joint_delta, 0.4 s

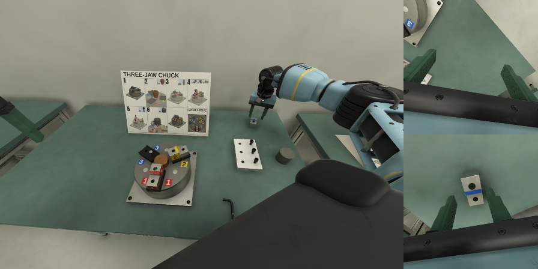R joints 112 59 -92 62 -90 83 -129, 568 -538 68, 0 -1 -100, 75 66 0, 50. L joints 137 44 -87 93 106 -106 51, 514 252 303, -1 0 -100, 0 100 0, 110. Torso joints 401. Base. Head -26 46. Camera 188 -35 507, 63 -30 -72, -44 -90 0

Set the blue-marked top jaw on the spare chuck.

R471488499486499469504500 L500500500499500500500500 E501500
